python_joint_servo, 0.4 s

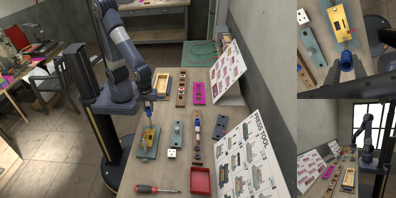R joints 42 12 120 0 47 -132, 266 -183 1019, 0 0 -100, -100 1 0, 28. Torso joints 576. Base. Camera 481 -894 1680, -22 75 -62, 98 18 -12
arm.servo_j([0.728, 0.217, 2.101, 0.003, 0.821, -2.296])
arm.gripper.move(0.028)
torso.move(0.576)
base.move(0.000, 0.000, 0.000)

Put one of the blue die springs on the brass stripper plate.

arm.servo_j([0.730, 0.284, 2.124, 0.003, 0.731, -2.298])
arm.gripper.move(0.000)
